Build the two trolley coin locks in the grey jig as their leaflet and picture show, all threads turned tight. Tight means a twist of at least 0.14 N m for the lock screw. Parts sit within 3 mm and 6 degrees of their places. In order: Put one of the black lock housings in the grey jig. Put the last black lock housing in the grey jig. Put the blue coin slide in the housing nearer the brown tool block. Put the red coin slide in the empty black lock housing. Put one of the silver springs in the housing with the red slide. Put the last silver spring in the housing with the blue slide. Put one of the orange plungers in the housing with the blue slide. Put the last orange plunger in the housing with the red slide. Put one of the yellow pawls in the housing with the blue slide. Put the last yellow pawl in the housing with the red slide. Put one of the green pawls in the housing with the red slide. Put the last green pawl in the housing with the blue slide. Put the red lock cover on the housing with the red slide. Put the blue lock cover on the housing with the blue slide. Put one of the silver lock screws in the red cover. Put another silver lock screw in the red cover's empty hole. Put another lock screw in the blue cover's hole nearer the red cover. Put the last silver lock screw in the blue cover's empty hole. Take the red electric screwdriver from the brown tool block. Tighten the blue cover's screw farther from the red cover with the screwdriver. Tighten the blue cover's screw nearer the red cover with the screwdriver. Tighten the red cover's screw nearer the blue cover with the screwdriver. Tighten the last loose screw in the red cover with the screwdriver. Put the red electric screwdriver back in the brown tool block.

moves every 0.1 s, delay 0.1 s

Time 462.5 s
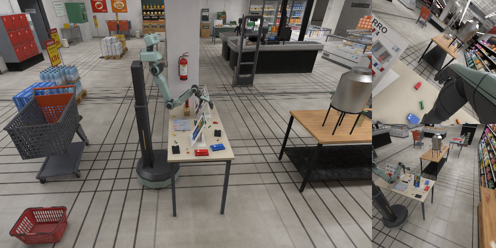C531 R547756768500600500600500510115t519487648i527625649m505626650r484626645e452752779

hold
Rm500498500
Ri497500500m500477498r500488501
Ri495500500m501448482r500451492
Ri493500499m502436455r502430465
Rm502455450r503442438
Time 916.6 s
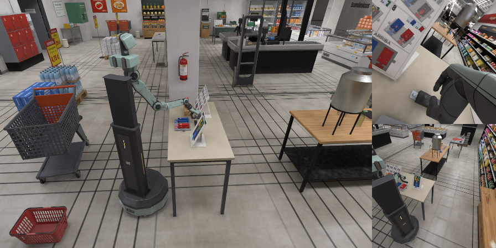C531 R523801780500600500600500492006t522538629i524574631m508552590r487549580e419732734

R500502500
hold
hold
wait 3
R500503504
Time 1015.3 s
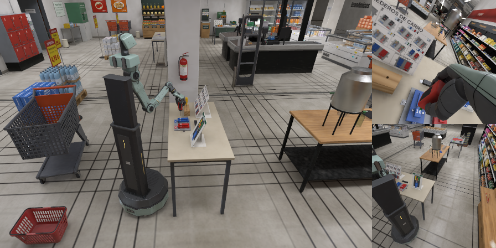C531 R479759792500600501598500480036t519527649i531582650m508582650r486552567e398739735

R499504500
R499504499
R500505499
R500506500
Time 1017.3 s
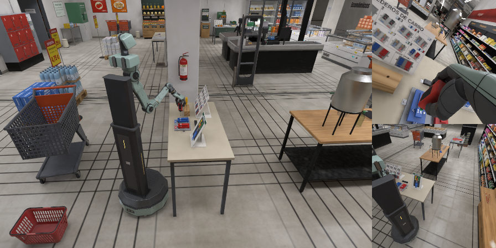C531 R479761793501600501598499480036t519527649i531582650m508583650r486552567e397740734

R500506499
hold
hold
hold
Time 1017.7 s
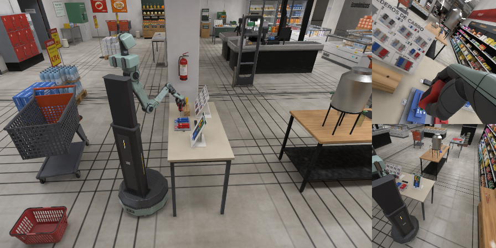C531 R479761792501600501598499480036t519527649i531582650m508583650r486552567e397740734

hold
hold
R499506500
Rt505531491i498484495m499486495
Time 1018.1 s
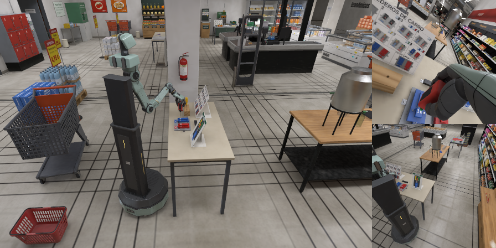C531 R479761793501600501598499480036t519527649i531582650m508583650r486552567e397740734

hold
hold
hold
hold
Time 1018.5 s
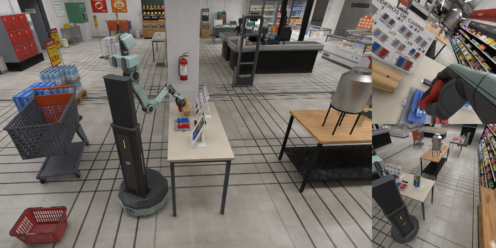C531 R479761793501600501598499480036t519527649i530582650m508582650r486552567e397740734

R500506500
hold
hold
hold
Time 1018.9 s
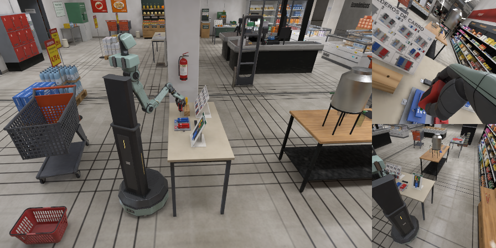C531 R479761793501600501598500480036t519527649i530582650m508582649r486552567e397740734

hold
hold
hold
hold
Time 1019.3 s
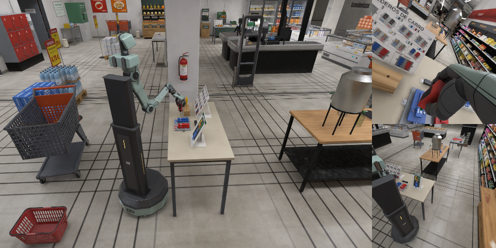C531 R479761793501600501598500480036t519527649i530582650m508582650r486552567e397740734

hold
hold
hold
hold
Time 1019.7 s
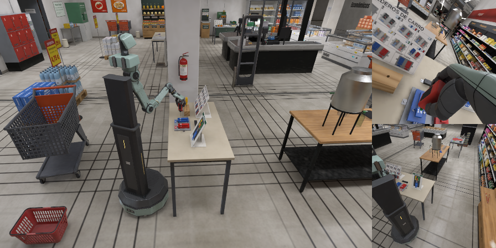C531 R479762793501600501598500480036t519527649i530582650m508582650r486552567e397740734

R500506500
hold
Rt508531491
hold
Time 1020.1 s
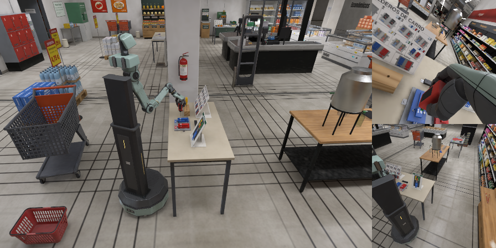C531 R479762793501600501598500480035t515527648i530581650m508583650r486552567e397740734

hold
Rt512532491
hold
Rt516533491i498488496
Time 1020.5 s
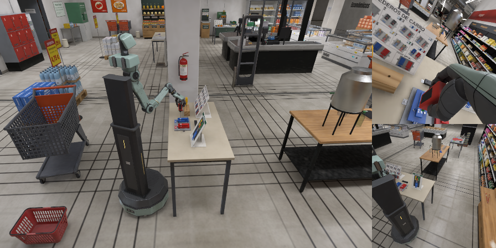C531 R479762793501600501598499482035t512527648i531579649m509584650r486553567e397740734

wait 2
Rt517533490
hold
Rt518533490m498484495
hold
R500505498t519533490
R500502498499501500500
R500500499499499500500t520533490i498487496
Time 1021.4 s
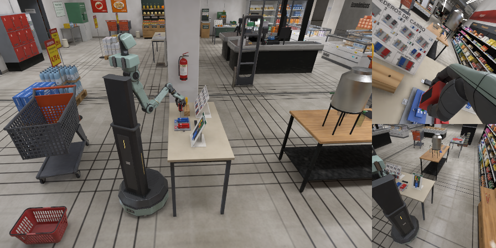C531 R479762793501600501598500483035t514527648i531579649m508584650r486553567e397740733

R500499500500496500500
R500499500500494500500
R499499500500493500500
R499498500500492500500
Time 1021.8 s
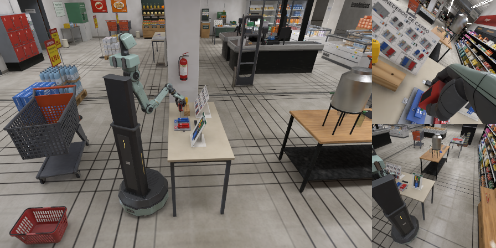C531 R479761792500600500600500493036t518527648i531581649m508583650r486552567e396741731

R499498500500489500500
R499498501501487500500
R499497501501486500500t511533490i497483495m499487495
R498497500501486500500t508532490m500488496
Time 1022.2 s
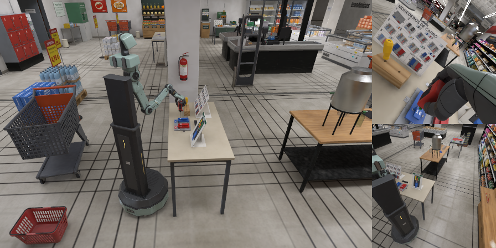C531 R479761793500600500599500510036t524527649i531582650m507581649r486552567e395741729

R498497500501487500500t505532490m500489496
R499497500500488500500t502532490
R499498500500489500500
R499498500501490500500t499532491i499482495m500491497
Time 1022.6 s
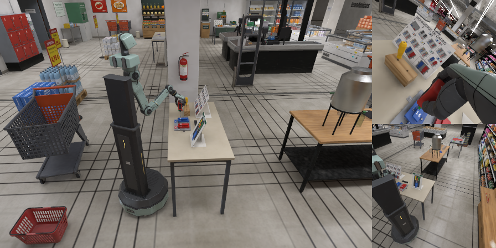C531 R478761793500600500595500531035t529527649i529583650m507579649r486552567e395742726

R500499499501494500500
R500499499t498532490
hold
Rt498532491i499482495
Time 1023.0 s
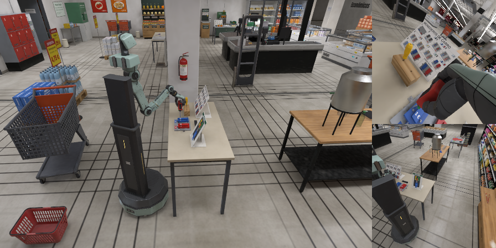C531 R478761793500600501591499541035t527527649i530583650m508580650r486552567e394742725

hold
Rt498531490
hold
hold
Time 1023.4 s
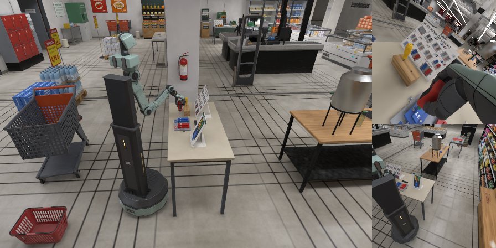C531 R478761793500600501591499540035t524527649i530583650m508581650r486552567e394742725

R500498500t500531491m499487495
R500497500
R499495500500499500500
R499493499
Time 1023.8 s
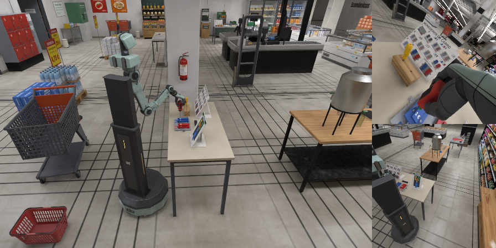C531 R478760793500600501592499540036t522527649i530583650m507582650r486552567e395742725

R500491499
R500490499500501500500
R500490497500502500500
R501492493500504500500
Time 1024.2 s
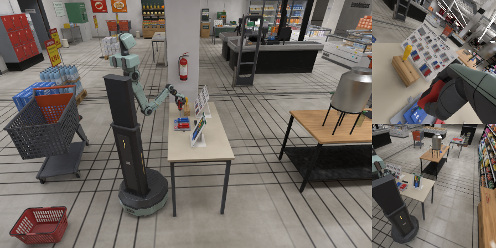C531 R478757792500600501592499540036t522527649i530582650m507582650r486552567e396742726

R502494486500506500500t500531491i499483496m500487495
R501497481499508500500
R501498480499508500500
R502499481500507500500
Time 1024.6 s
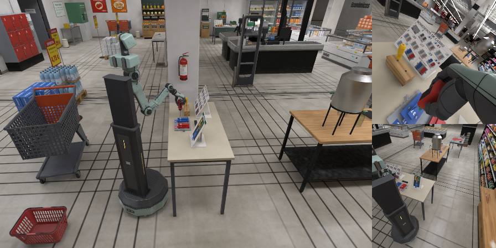C531 R479755787500600501595499532036t520527649i531582650m508582650r486552567e395742725

R502500484500506500500
R501501489500504500500
R500502494500502500500
R500503498
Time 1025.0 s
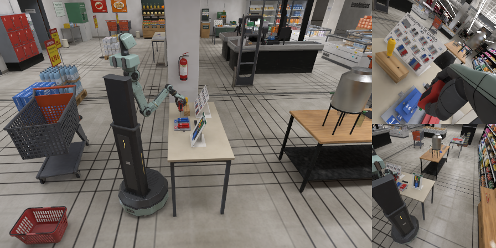C531 R479755780501600501597499524036t520527649i531582650m508582650r486552567e393743722

R500502500
hold
hold
hold
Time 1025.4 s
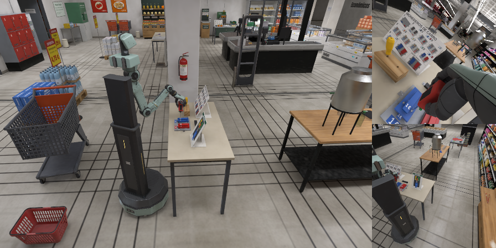C531 R480756780501600501597499523036t520527649i531582650m508582650r486552567e393743722

hold
R500502499
R500504498
R500505498
R500504499
R500504500
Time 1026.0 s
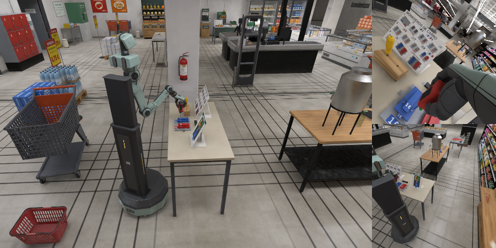C531 R480758779501600501597499523036t520527649i531582650m508582650r486552567e392743721

R500503500
R500504500
R500504500
R499506499
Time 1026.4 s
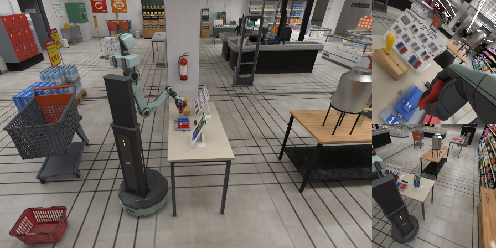C531 R480760779501600501597499523036t519527649i531582650m508582650r486552567e391743720

R499507500
R499507500
hold
hold
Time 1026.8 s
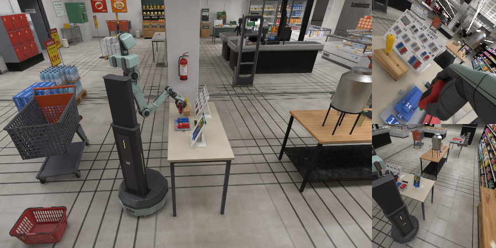C531 R480760779501600502597498523035t518528648i531582650m508583650r486552567e391744720

hold
hold
hold
R500507500
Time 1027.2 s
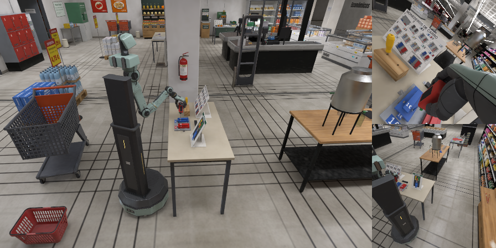C531 R480761779501600502597499524035t518528648i531582650m508583650r486552567e391744720

Rt505531491m499485494
hold
hold
hold
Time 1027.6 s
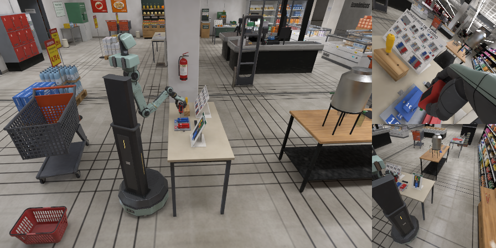C531 R480761779501600502597499524035t518528648i531582650m508583650r486552567e391744720

hold
Rt506531491
hold
hold
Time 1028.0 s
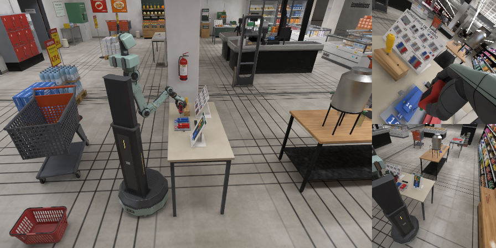C531 R480761779501600502597499524035t518528648i531582650m508583650r486552567e391744720

R499506499
hold
hold
R500506500
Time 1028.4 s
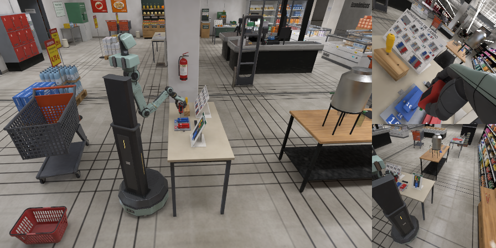C531 R480761779501600502597499524036t519527649i531582650m508583650r486552567e391744720

hold
hold
hold
R499506500
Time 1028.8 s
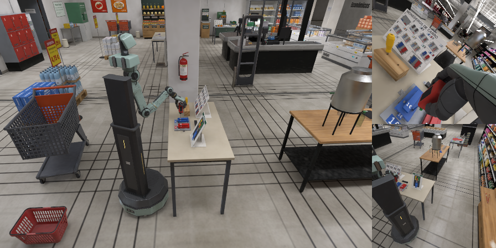C531 R480761779501600502597499524036t519527649i531582650m508583650r486552567e391744720

hold
hold
R500506499
hold
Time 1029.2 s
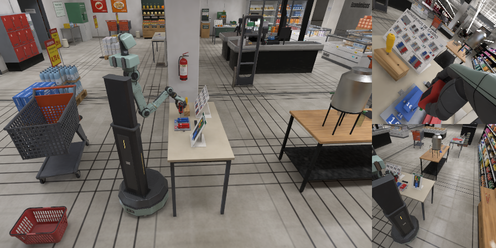C531 R480761779501600502597499524036t519527649i531582650m508583650r486552567e391744720

Rt506531491i497484495
R499506500
hold
hold
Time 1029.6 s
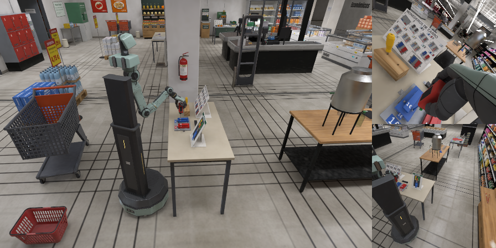C531 R480761779501600502597499524036t519527649i530582650m508583649r486552567e391744720

R500506500
hold
R500506499
hold
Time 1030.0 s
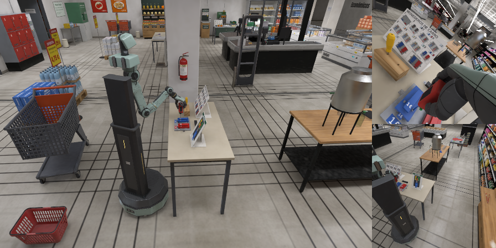C531 R480761779501600502597499524036t520527649i530582650m507583649r486552567e391744720

hold
hold
hold
R500506500
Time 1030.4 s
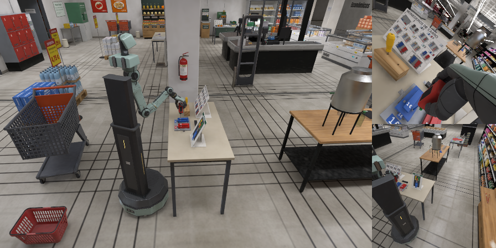C531 R480762779501600502597499524036t520527649i530582650m507583649r486552567e391744720

hold
hold
hold
R500506500499501500500
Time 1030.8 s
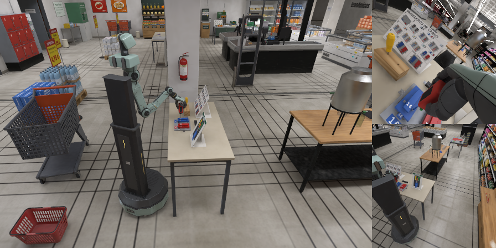C531 R480762779501600501597499524036t518527648i530581650m508583649r486552567e391744720

R500506500
hold
hold
Rt511532491
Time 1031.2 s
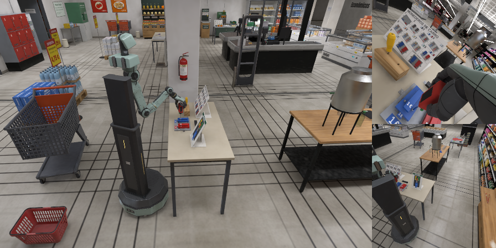C531 R480762779501600501597499524035t515527648i530580649m508583649r486552567e391744720

hold
Rt514532491i498488496
hold
hold
R500503499499501500500t515533491
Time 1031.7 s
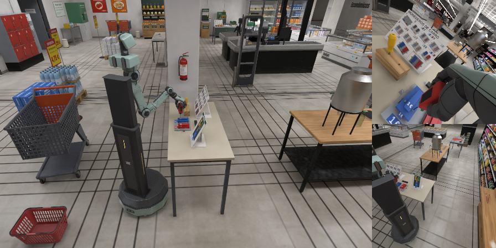C531 R480762779501600502597499525035t514526648i530579649m508583649r486553567e391744720

R500500499499498500500
R500499499499492500500
R500499500500487500500
R500498500500485500500
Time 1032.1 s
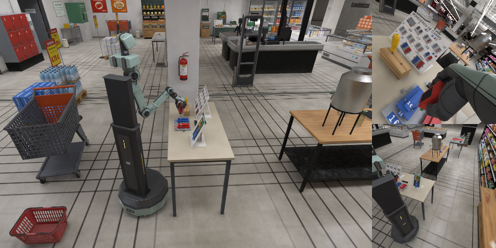C531 R480762779500600501594500533036t517527648i530580649m508583649r486552567e391744719

R499498500500485499500i498485496m499486495
R499498501501486499500
R499498501501487500500t504531491i498482496m500487496
R500498500500488500500
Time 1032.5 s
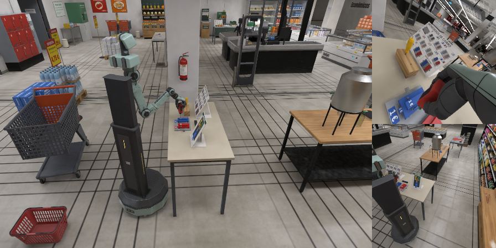C531 R479761779500600501584499554035t525527649i530583650m507581649r486552567e391744718

R500498499500488500500t500531491i499481495m500489496
R499498500500489500500
R500498500500490500500
Rt500531491i498482495
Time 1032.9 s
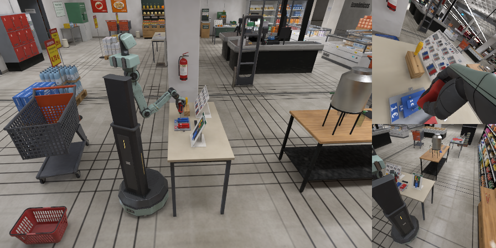C531 R479761780501600501571499570035t525527649i530583650m508581650r486552567e394743718

hold
R499499500t499531491
hold
R500499500500499500500
